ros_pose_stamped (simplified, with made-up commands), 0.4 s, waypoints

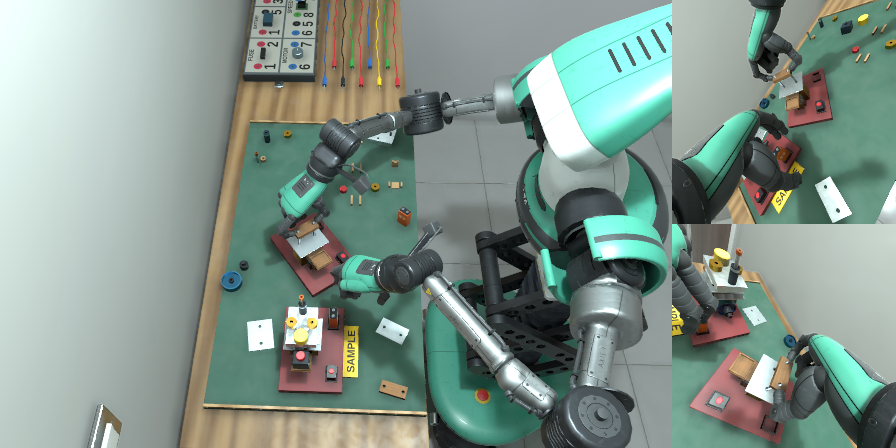R 580 35 123, -3 3 -100, 82 57 0, 31, tips 15 16 109, 16 78 109, 6 45 63, -10 43 56, -22 42 51. L 459 178 124, 0 1 -100, -86 50 0, 63, tips 15 -7 124, 24 -86 125, 7 -85 125, -10 -40 66, -22 -39 60. Base. Camera 497 733 1157, 1 -57 -82, -100 -2 0
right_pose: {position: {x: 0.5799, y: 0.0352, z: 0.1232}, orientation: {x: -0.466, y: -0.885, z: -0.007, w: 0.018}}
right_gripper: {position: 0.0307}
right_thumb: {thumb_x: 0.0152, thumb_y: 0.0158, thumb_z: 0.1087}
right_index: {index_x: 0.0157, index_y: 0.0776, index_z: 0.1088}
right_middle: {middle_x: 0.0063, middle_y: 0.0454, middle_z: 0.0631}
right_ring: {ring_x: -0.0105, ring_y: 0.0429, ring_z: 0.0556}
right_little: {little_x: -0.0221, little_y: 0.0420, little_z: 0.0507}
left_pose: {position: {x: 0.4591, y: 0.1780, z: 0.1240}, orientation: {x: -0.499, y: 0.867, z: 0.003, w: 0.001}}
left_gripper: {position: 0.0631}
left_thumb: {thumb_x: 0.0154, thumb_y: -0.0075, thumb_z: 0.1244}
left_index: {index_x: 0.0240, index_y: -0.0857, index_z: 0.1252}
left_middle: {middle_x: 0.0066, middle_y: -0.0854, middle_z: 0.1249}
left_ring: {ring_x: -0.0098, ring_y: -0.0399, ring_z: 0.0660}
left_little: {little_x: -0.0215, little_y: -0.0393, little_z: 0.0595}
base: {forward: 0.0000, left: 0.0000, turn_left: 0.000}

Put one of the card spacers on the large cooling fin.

right_pose: {position: {x: 0.5801, y: 0.0352, z: 0.1177}, orientation: {x: -0.466, y: -0.884, z: -0.007, w: 0.018}}
right_gripper: {position: 0.0153}
right_thumb: {thumb_x: 0.0159, thumb_y: 0.0244, thumb_z: 0.1072}
right_index: {index_x: 0.0169, index_y: 0.0693, index_z: 0.1073}
right_middle: {middle_x: 0.0063, middle_y: 0.0446, middle_z: 0.0637}
right_ring: {ring_x: -0.0107, ring_y: 0.0432, ring_z: 0.0553}
right_little: {little_x: -0.0217, little_y: 0.0420, little_z: 0.0507}
left_pose: {position: {x: 0.4592, y: 0.1781, z: 0.1241}, orientation: {x: -0.499, y: 0.867, z: 0.003, w: 0.001}}
left_gripper: {position: 0.0632}
left_thumb: {thumb_x: 0.0154, thumb_y: -0.0076, thumb_z: 0.1244}
left_index: {index_x: 0.0239, index_y: -0.0859, index_z: 0.1252}
left_middle: {middle_x: 0.0066, middle_y: -0.0851, middle_z: 0.1249}
left_ring: {ring_x: -0.0098, ring_y: -0.0399, ring_z: 0.0661}
left_little: {little_x: -0.0214, little_y: -0.0394, little_z: 0.0595}
base: {forward: 0.0002, left: 0.0000, turn_left: 0.000}
